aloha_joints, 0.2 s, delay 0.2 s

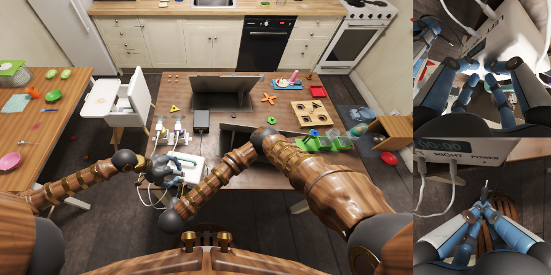R joints 0 54 -124 116 30 -98 -85, 283 97 44, 35 -7 -93, -76 -61 -24, 1, tips 0 -8 183, 8 2 183, 0 13 182, -9 2 183. L joints 88 60 -130 132 -128 54 127, 414 140 134, 16 -52 -84, 32 83 -46, 22, tips 0 19 177, 22 1 179, 0 -22 179, -22 0 179. Torso joints 587. Base. Head 0 57. Camera 103 3 938, 54 0 -84, 0 -100 0
[1.544, 1.043, -2.276, 2.303, -2.235, 0.941, 2.210, 0.11, 0.000, 0.019, 0.177, 0.022, 0.001, 0.179, 0.000, -0.022, 0.179, -0.022, 0.000, 0.179, 0.001, 0.940, -2.172, 2.023, 0.515, -1.706, -1.489, 0.01, 0.000, -0.008, 0.183, 0.008, 0.002, 0.183, 0.000, 0.013, 0.182, -0.009, 0.002, 0.183, 0.587, 0.000, 0.000, 0.000, 0.001, 0.999]

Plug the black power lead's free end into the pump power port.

[1.539, 1.036, -2.286, 2.282, -2.228, 0.931, 2.199, 0.24, 0.000, 0.044, 0.186, 0.028, 0.002, 0.181, 0.000, -0.022, 0.179, -0.023, 0.000, 0.178, 0.026, 0.969, -2.174, 2.022, 0.555, -1.655, -1.554, 0.00, 0.000, 0.012, 0.172, -0.018, 0.000, 0.169, 0.000, -0.013, 0.167, 0.019, 0.000, 0.168, 0.586, 0.000, 0.000, 0.000, -0.002, 0.999]
